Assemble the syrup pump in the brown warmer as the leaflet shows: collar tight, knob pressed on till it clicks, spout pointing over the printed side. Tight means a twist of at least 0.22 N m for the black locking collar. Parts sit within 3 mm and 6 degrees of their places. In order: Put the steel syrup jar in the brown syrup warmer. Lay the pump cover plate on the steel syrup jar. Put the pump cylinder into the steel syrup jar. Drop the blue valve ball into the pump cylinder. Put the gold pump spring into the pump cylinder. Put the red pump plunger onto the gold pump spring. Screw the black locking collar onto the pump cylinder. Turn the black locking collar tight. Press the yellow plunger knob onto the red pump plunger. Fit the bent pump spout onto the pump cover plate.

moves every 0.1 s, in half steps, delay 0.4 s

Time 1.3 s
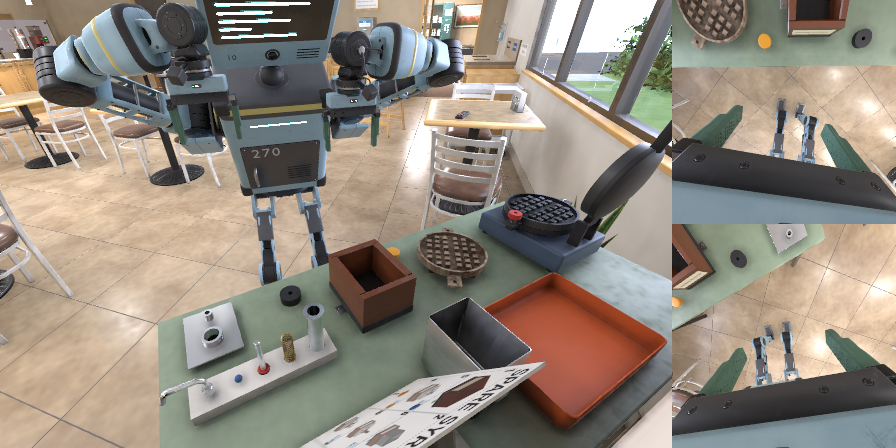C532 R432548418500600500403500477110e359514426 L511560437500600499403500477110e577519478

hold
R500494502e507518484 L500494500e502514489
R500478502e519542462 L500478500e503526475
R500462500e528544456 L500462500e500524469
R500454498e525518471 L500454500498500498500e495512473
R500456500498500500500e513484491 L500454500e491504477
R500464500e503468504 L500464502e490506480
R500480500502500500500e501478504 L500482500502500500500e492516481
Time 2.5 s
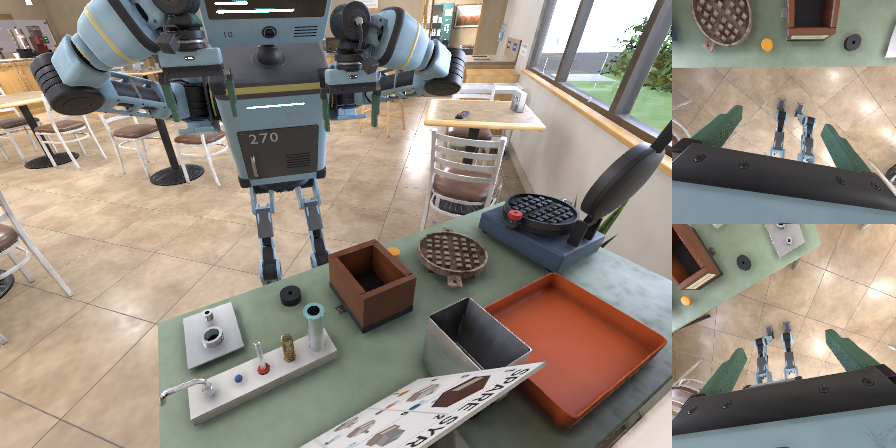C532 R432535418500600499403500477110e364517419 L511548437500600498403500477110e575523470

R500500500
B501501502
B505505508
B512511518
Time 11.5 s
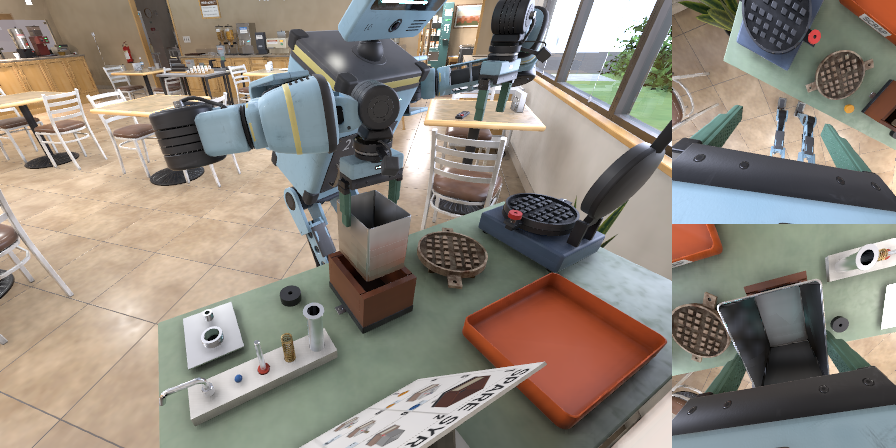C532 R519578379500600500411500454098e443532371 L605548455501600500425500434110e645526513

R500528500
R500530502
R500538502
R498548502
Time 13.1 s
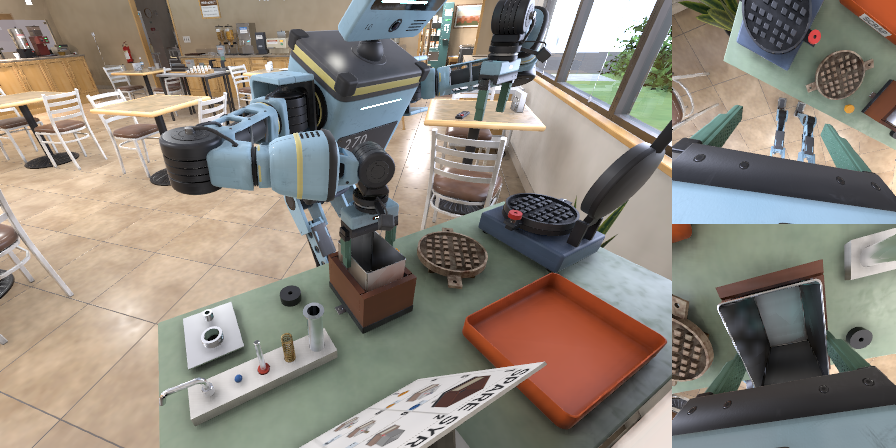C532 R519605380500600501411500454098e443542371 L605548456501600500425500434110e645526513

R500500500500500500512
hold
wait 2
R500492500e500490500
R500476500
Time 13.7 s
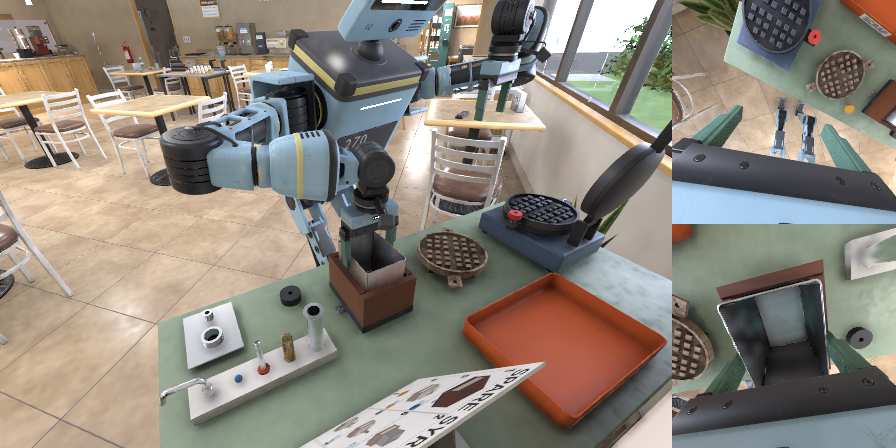C532 R519605380500600500411500454106e443542371 L605548456501600500425500434110e645526513

R500462502
R500456502
R491450498
R478442490500504500500
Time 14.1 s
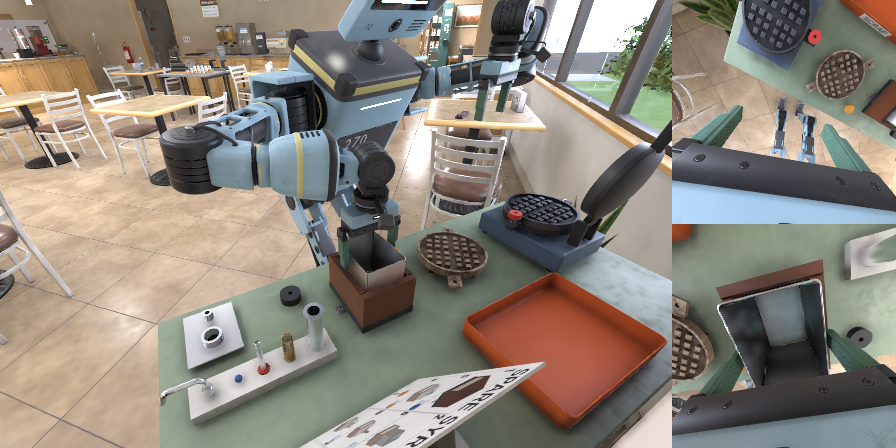C532 R519604380500600501411500454110e443541371 L605548456501600500425500434110e645526513

R454450483500508500460
R425470472500514500460
R405492466500518500460
R401506465500518500472
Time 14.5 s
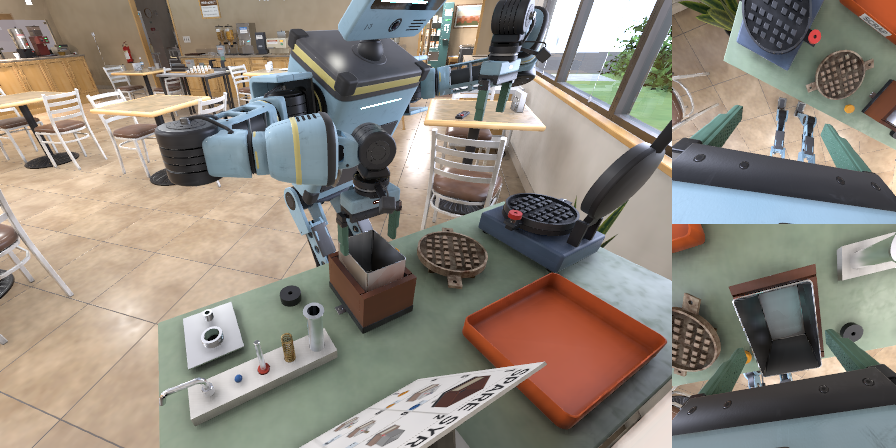C532 R518595380500600500411500454110e442538371 L605548456501600500425500434110e645526513

R401516465500516502500
R403522464500516502500
R403528464500518500500
R403530464498518500500e443514560
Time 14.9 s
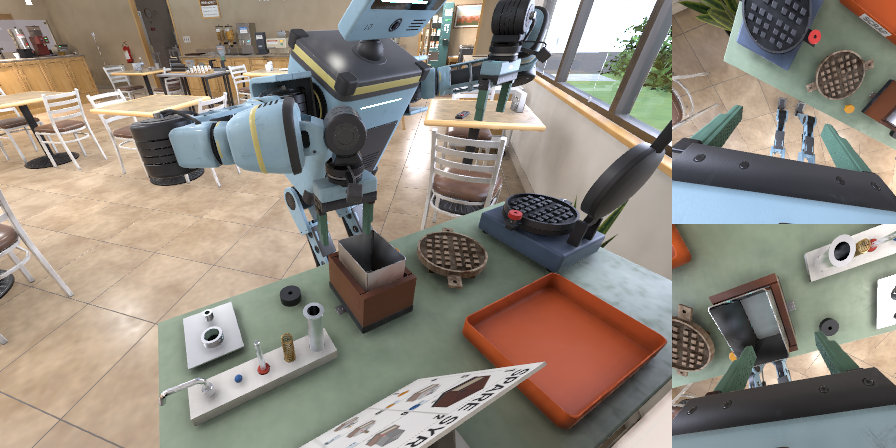C532 R504587374500600500407501463076e427538379 L605548456501600499425500434110e645526513

R405532466498518502500e451514559
R405532466500516500500e458512555
R407534465500516500500e465506550
R408540467500516500500e472506544
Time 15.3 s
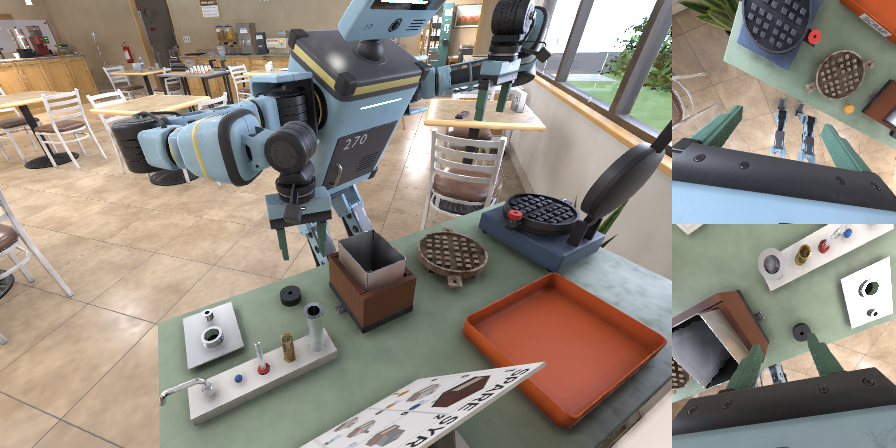C532 R483592366500600501403501475062e411540392 L605548456501600499425500434110e645526513

R410546469500516500500e477506539
R412550469498516502500e484504530
R419558471498516502500e490502520
R430566475500514500500e493502514
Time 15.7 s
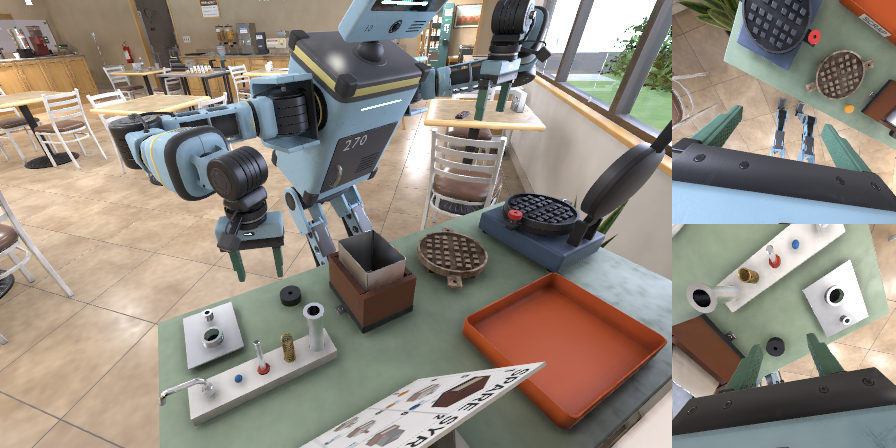C532 R462599358500600500401501487062e401543405 L605547456501600499425500434110e645526513

R447564482500510500500
R471552487
R489536494
R498516498
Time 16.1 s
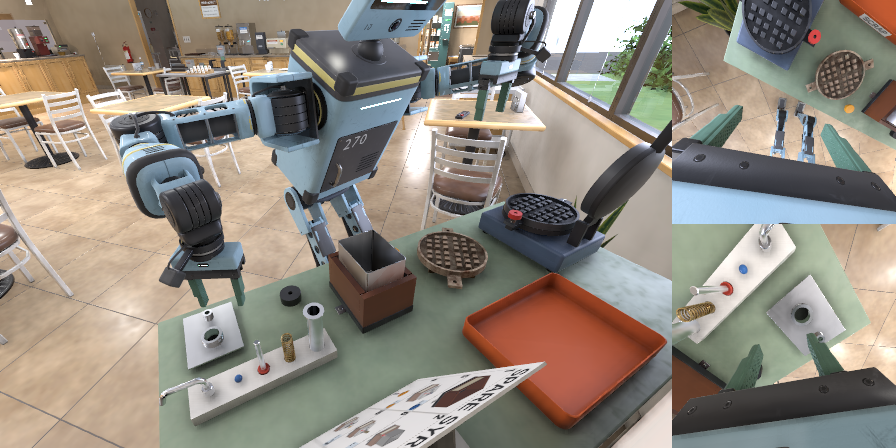C532 R443610351500600500400500499062e397544411 L605548456501600499425500434110e645526513

hold
hold
hold
R500518502
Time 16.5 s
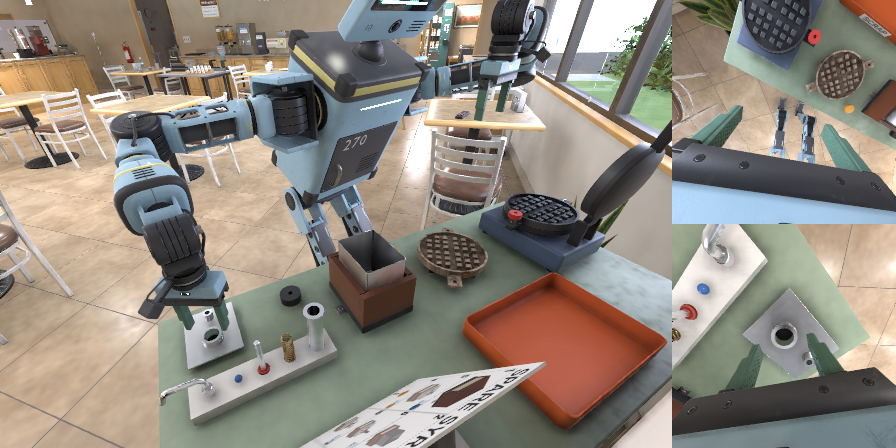C532 R436622348500600501400500504062e398544410 L605548456501600499425500434110e645526513

R500536502
R500542500
R500536500
R498520500
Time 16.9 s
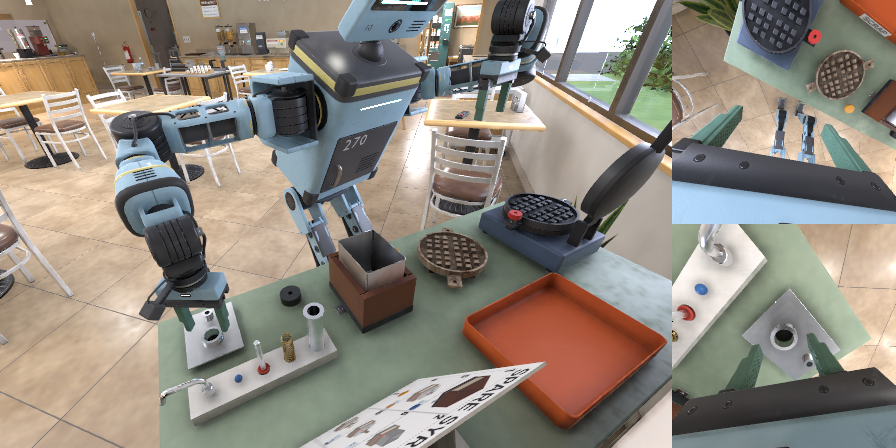C532 R436623348500600500400500504062e398544410 L605548456501600499425500434110e645526513

hold
R500500502
R500500502500500500460
R500500500500500500460
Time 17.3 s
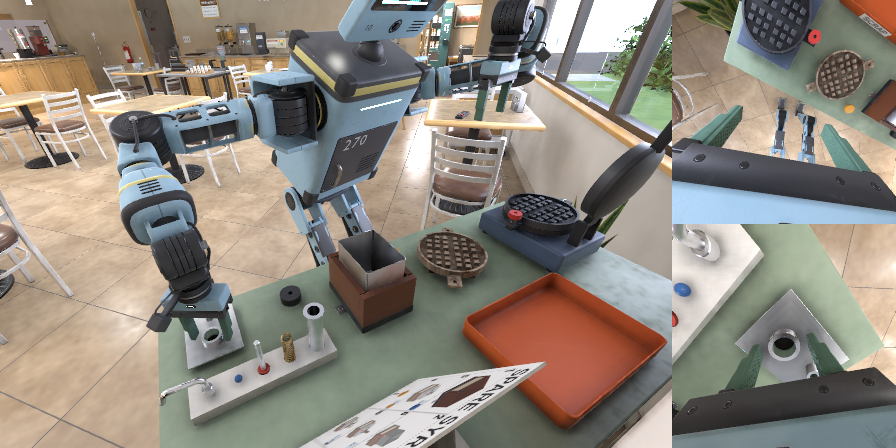C532 R436631348500600501400500504062e399543408 L605548456501600500425500434110e645526513

R500500500500500500460
R500500500500500500460
R500500500500500500490
R500500500500500500490
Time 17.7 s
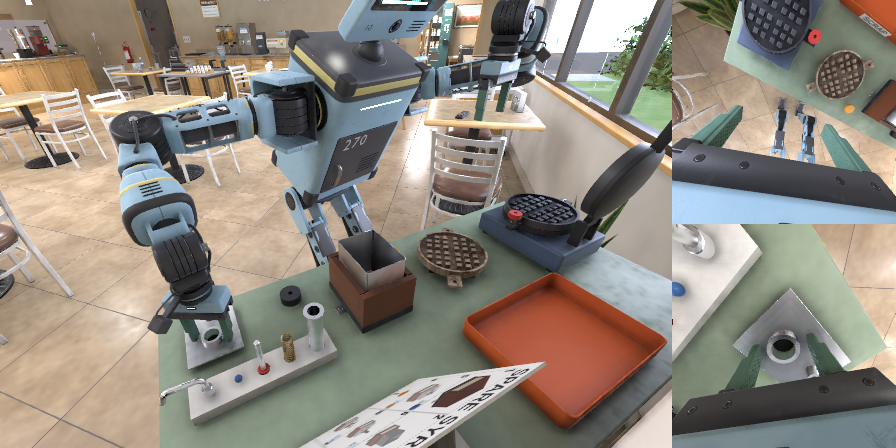C532 R436631349500600500400500504061e399543408 L605548456501600499425500434110e645526513

R500500500500500500490
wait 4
R502478500e492504512
R509452502e491504518
R528426507e493502516
R547412513
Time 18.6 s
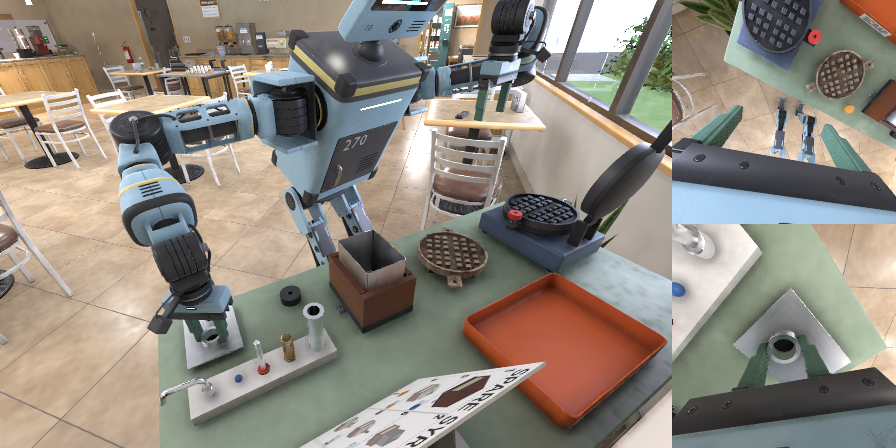C532 R436631349500600500400500504041e399543408 L605548456501600500425500434110e645526513

R567414517
R582426522
R593436524
R597444525
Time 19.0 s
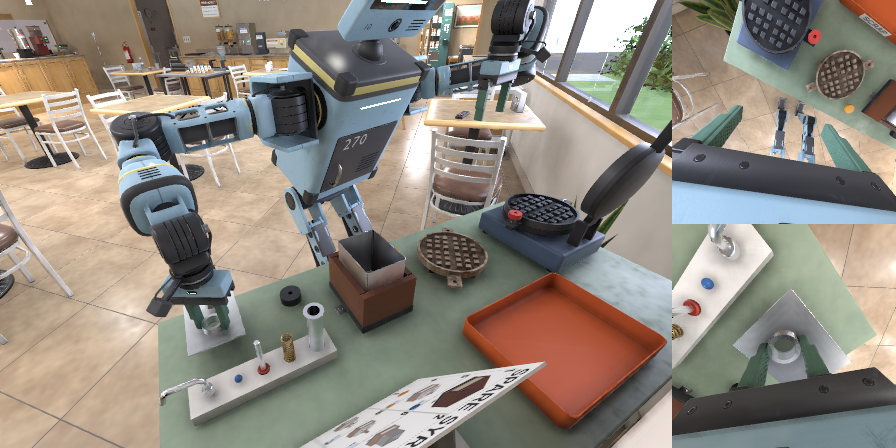C532 R440619350500600500400500504041e398544410 L605548456501600500425500434110e645526513

R599452525
R601456527
R604460528
R604464528
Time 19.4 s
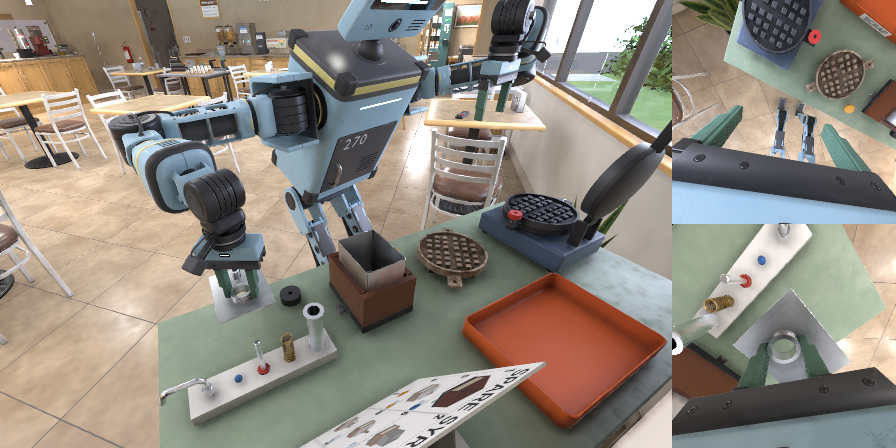C532 R460603355500600500400500504041e401542404 L605548456501600500425500434110e645526513

R604468528
R606470528
R607472527e581480435
R608476529e587474438
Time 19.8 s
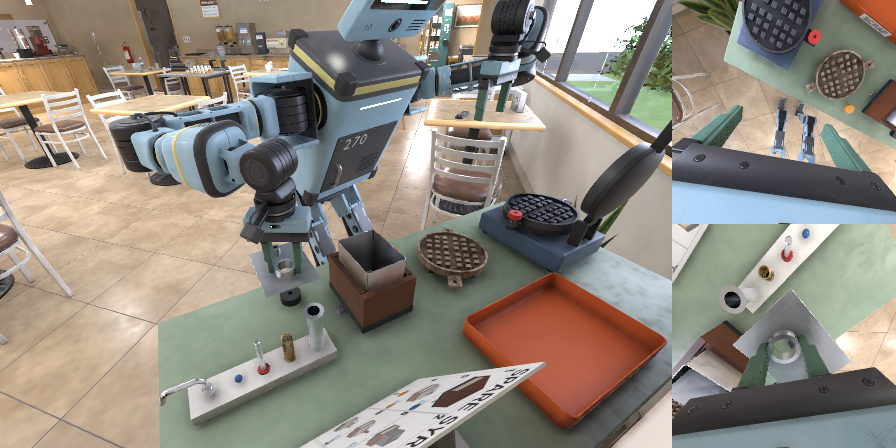C532 R480595361500600500400500504041e408541395 L605548456501600500425500434110e645526513

R606484530
R599494527
R575508520
R543524512
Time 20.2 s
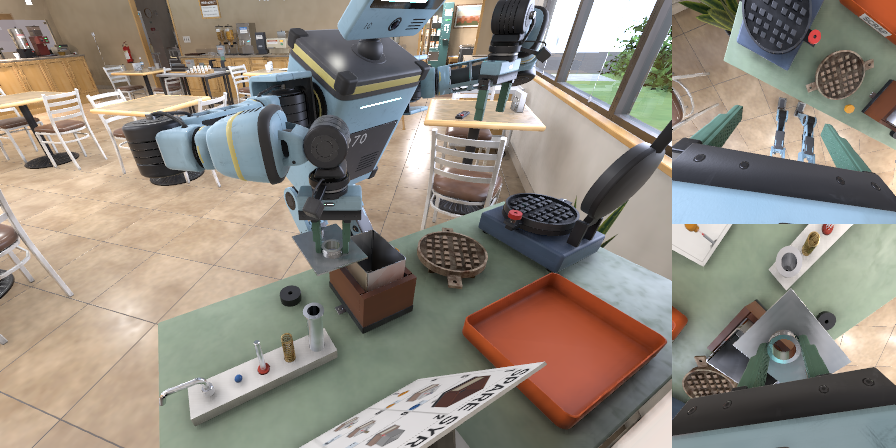C532 R503588367500600500400500504041e424538381 L605547455501600499425500434110e645526513

R517520505
hold
hold
hold
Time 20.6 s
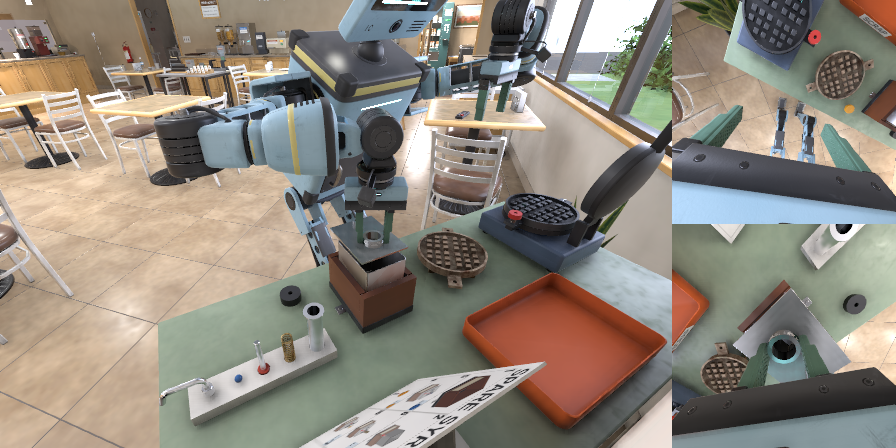C532 R521589373500600500400500504041e443535371 L605548456501600500425500434110e645526513

R498506502
R498516500
R500518500
R500516500
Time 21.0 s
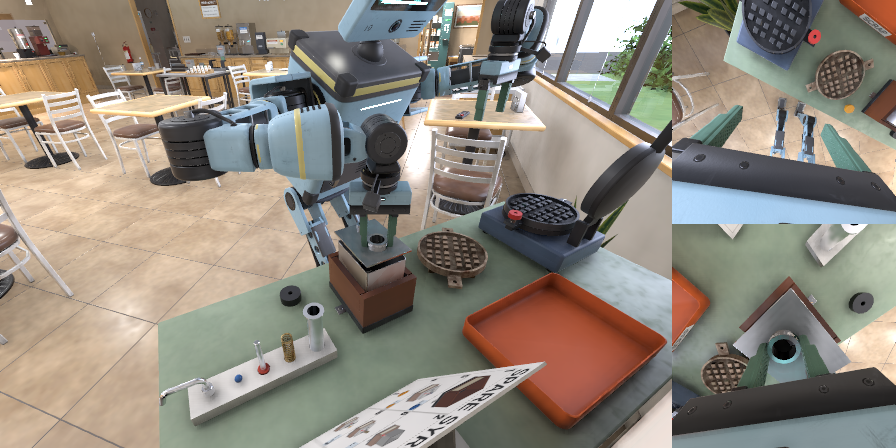C532 R522591373500600500400500504041e445536370 L605548456501600499425500434110e645526513

R500514500
R500512500
R500506500
hold
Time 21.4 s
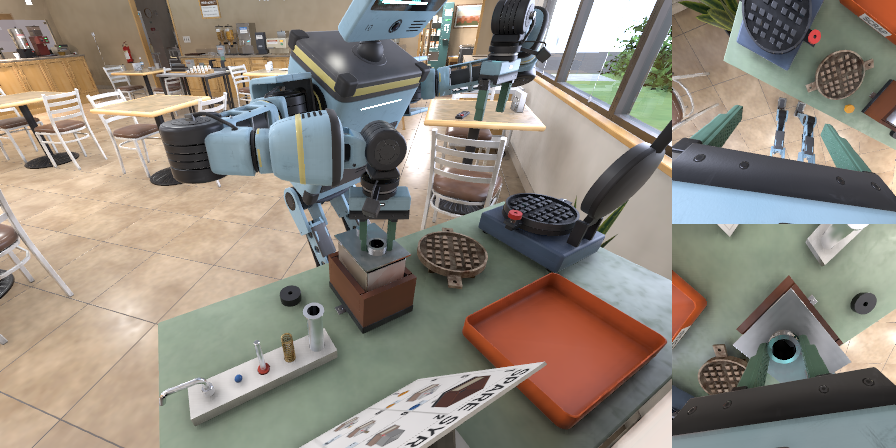C532 R522594373500600501400500504041e445537370 L605548456501600500425500434110e645526513

hold
R500502500500500500514
hold
hold
hold
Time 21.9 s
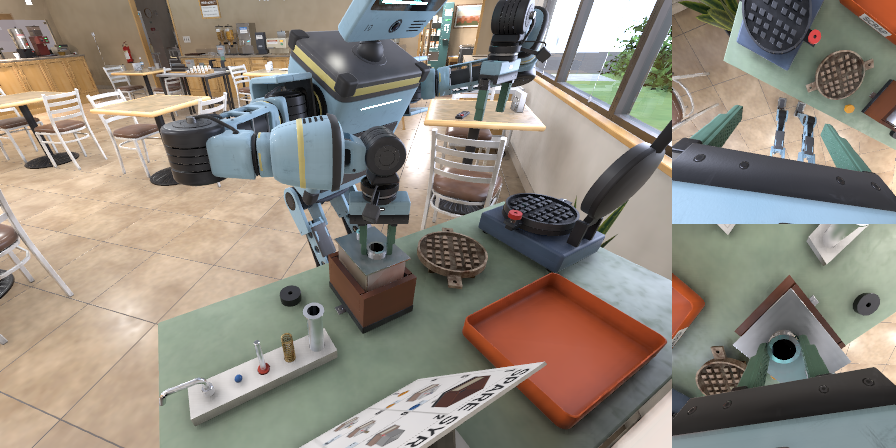C532 R522596373500600500400500504041e445538370 L605548456501600499425500434110e645526513

R500488500
R500466500
R487452488
R465448466
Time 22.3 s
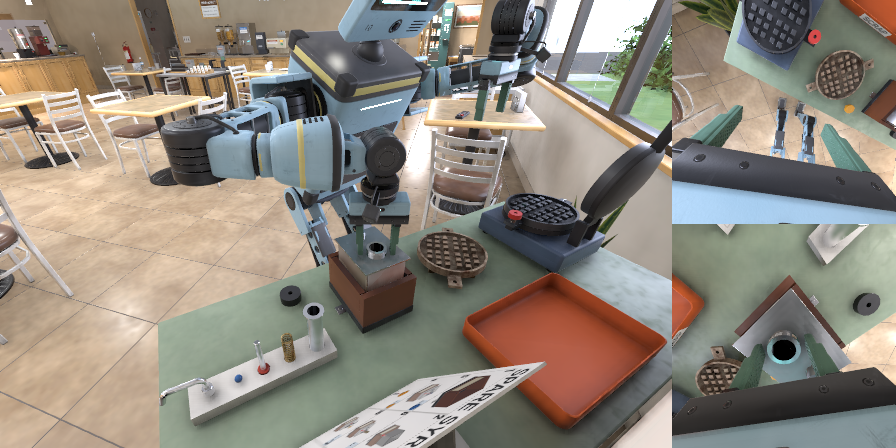C532 R522596373500600500400500504055e445538370 L605548456501600500425500434110e645526513

R442462444
R427492433e442500526
R422514428
R424526427
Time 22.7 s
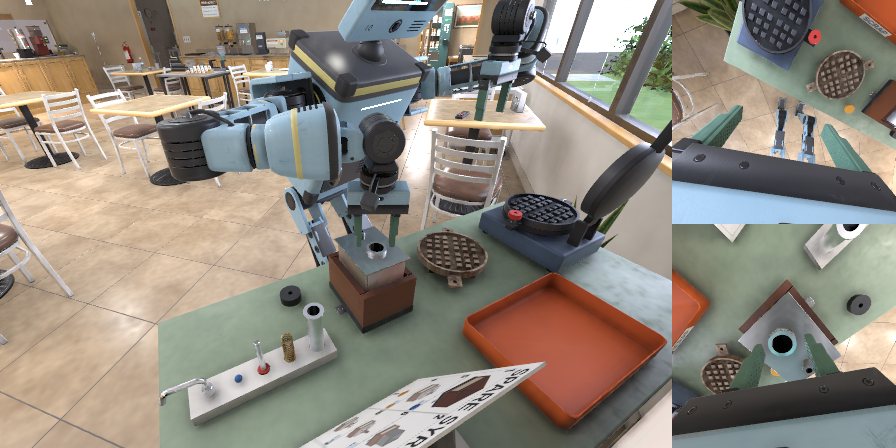C532 R520589371500600500400500504055e444536371 L605548456501600499425500434110e645526513

R427534429
R429542433
R444544446
R465542466
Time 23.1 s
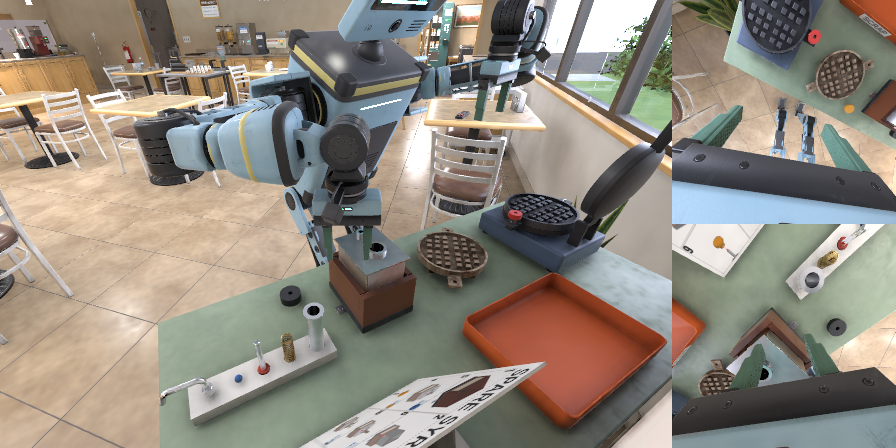C532 R505588356500600501400500504055e432536376 L605548456501600499425500434110e645526513

R483530485
R495512495
R500502500
hold
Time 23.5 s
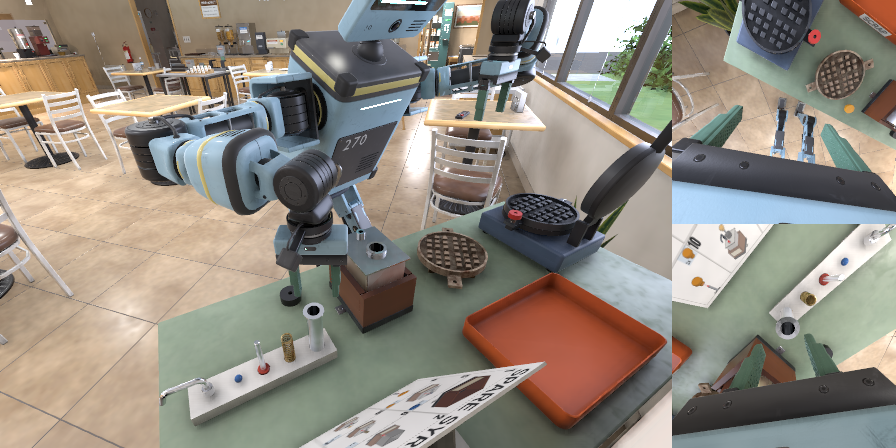C532 R492597343500600501400500504055e425539380 L605548456501600499425500434110e645526513

hold
R500514500
R500526500
R500530500
R500526500
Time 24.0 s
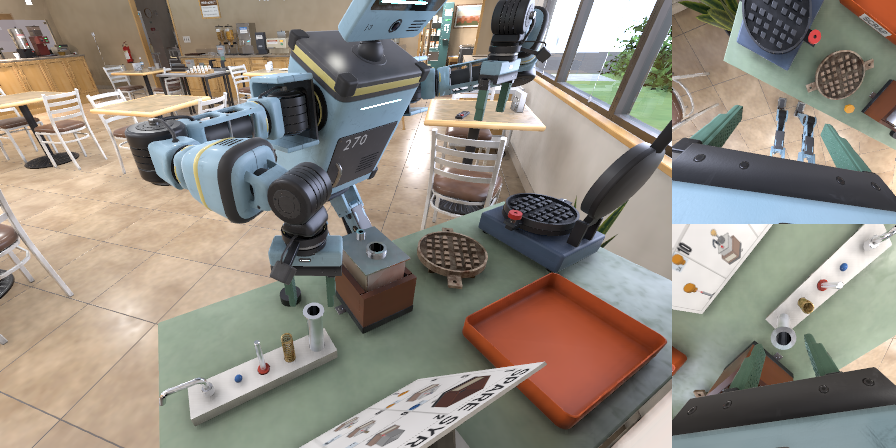C532 R491599342500600500400500504055e424540381 L605548456501600499425500434110e645526513

R502516500
hold
R500500500
R498500500500500500460
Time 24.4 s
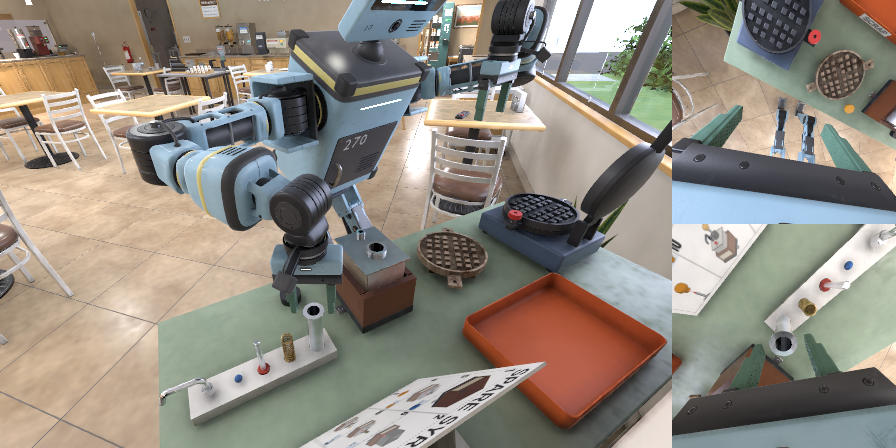C532 R491605342500600500400500504055e424541380 L605548456501600500425500434110e645526513

R500500500500500500460
R500500500500500500460
R500500500500500500463
hold
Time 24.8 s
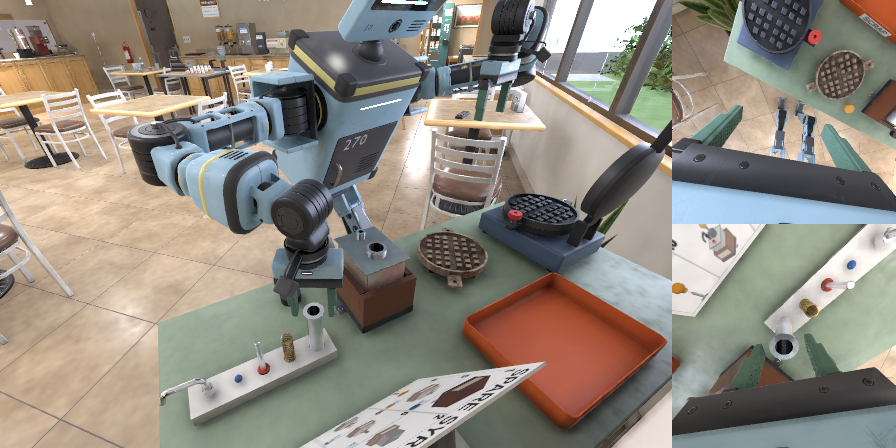C532 R491606342500600500400500504055e425541380 L605548456501600499425500434110e645526513

hold
R500480500
R500456500
R502430502
R505412505e502480498
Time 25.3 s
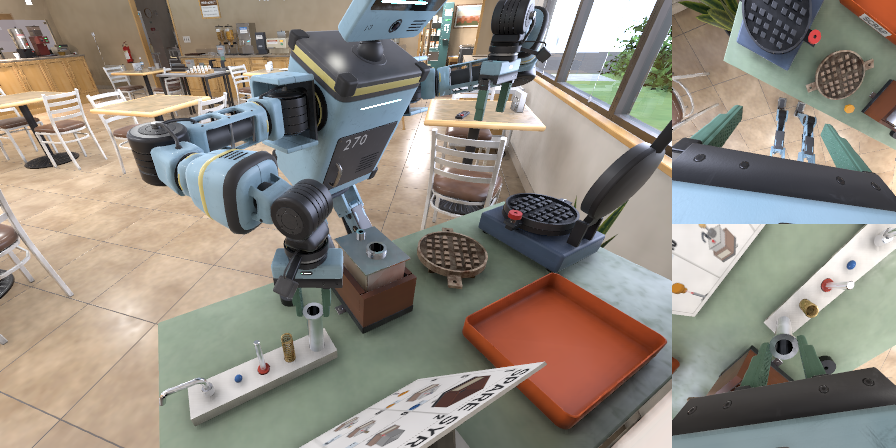C532 R491606342500600500400500504037e425541380 L605548456501600500425500434110e645526513

R513404514e507476495
R522404520e514476489
R533410530
R542418538
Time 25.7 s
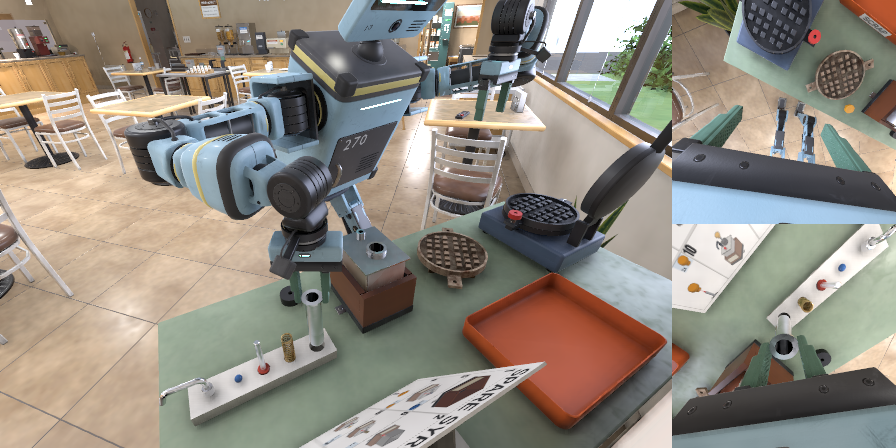C532 R491595342500600500400500504037e424540381 L605548456501600500425500434110e645526513

R553430549
R560442555
R566454562
R568464566e551472480
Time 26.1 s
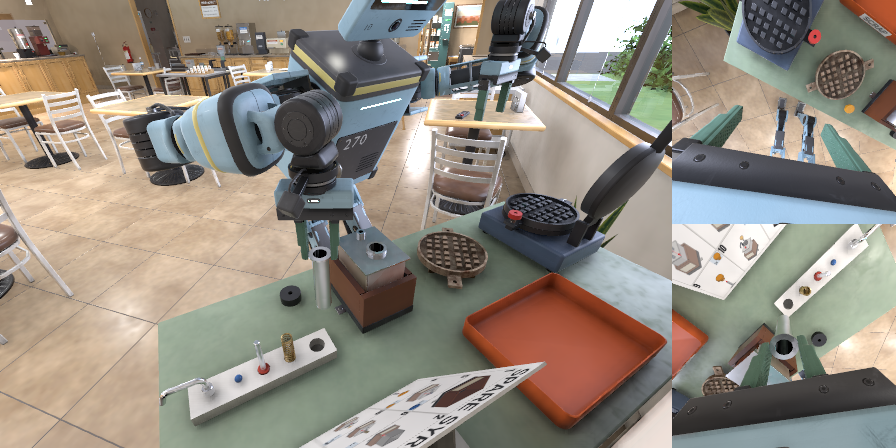C532 R496574348500600500400500504037e427535379 L605548456501600500425500434110e645526513

R568474566e555470481
R566482562e552474484
R550500545
R530514527
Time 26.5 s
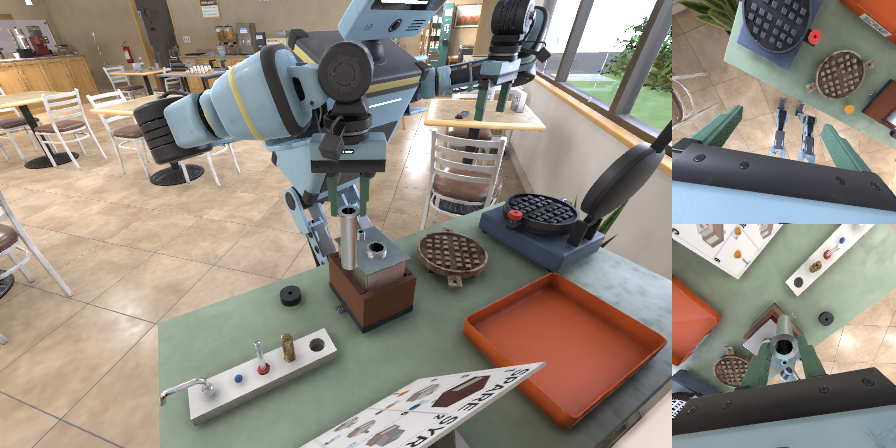C532 R510562360500600500400500504037e436530375 L605548456501600500425500434110e645526513

R513514512
hold
hold
hold
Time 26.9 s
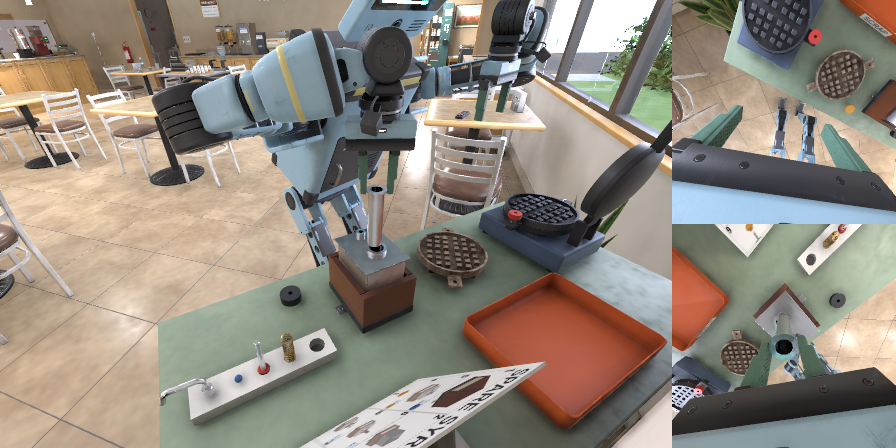C532 R522561372500600500400500504037e447525371 L605548456501600500425500434110e645526513

R500502500
R500506500
R500508500502500500500
R500510500
R498512500
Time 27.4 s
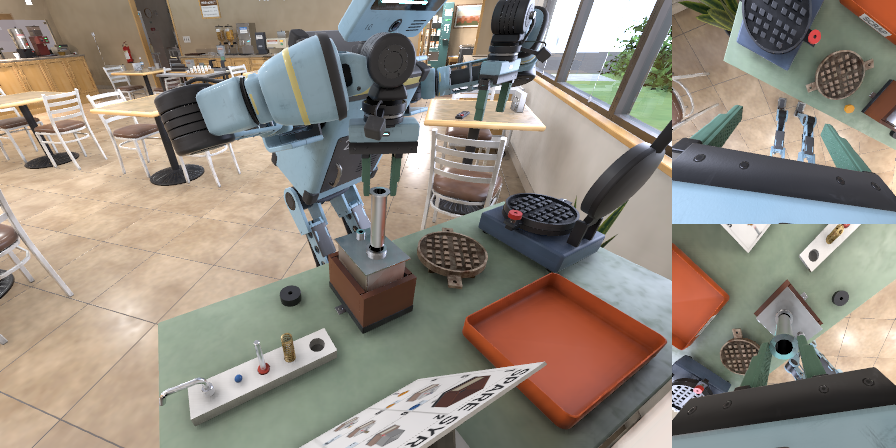C532 R522562373500600500400500504037e448526371 L605548456501600499425500434110e645526513

R498512500
R500510500
R502510500
R500508500
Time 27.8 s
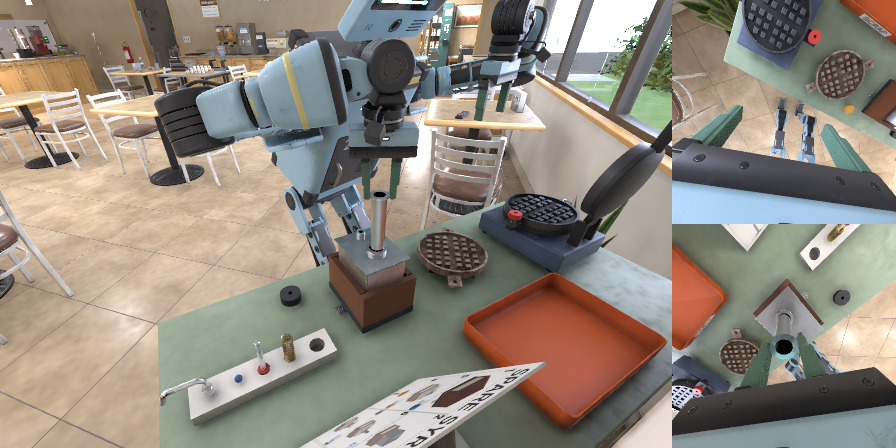C532 R522564373500600501400500504037e448526371 L605548456501600500425500434110e645526513

hold
hold
R500512500
R500528500
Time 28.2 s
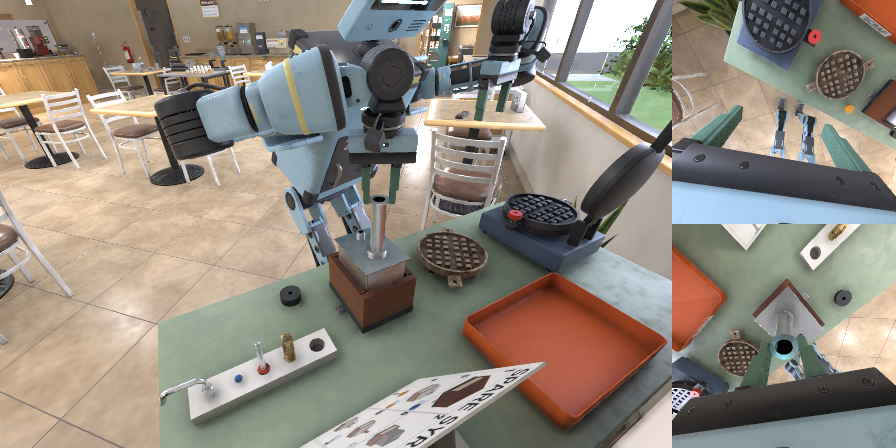C532 R522566373500600501400500504037e447527371 L605548456501600500425500434110e645526513

R500546500
R500558500
R500566500
R500566500e498516500
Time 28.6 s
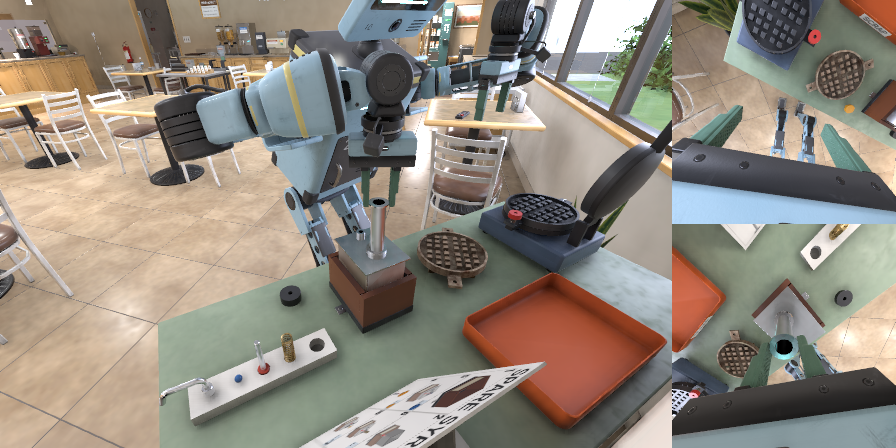C532 R522569373500600501400500504037e447528371 L605548456501600499425500434110e645526513

R500562502
R500552500
R500540500
R500524500
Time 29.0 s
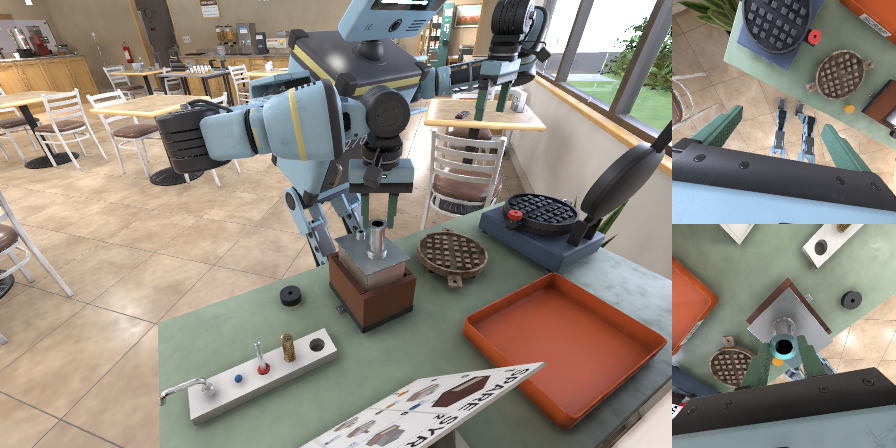C532 R522582373500600501400500504037e446533370 L605548456501600500425500434110e645526513

hold
R500502500
hold
hold
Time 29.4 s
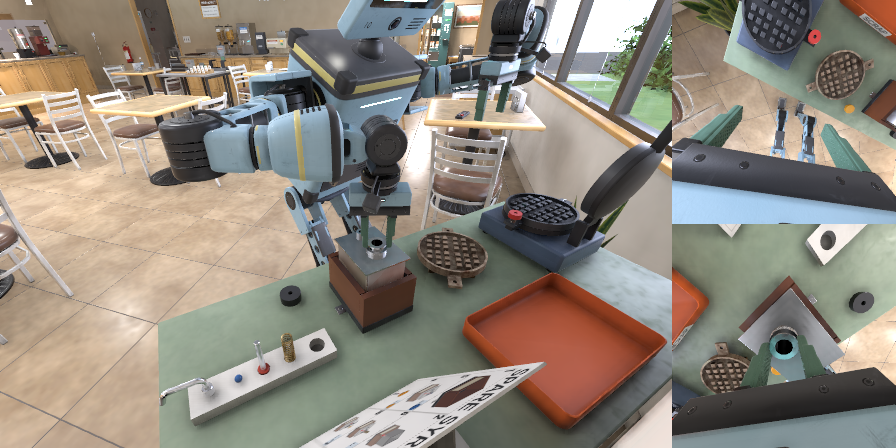C532 R522592373500600501400500504037e445536370 L605548456501600500425500434110e645526513

R500500500500500500511
hold
hold
hold
R498488498
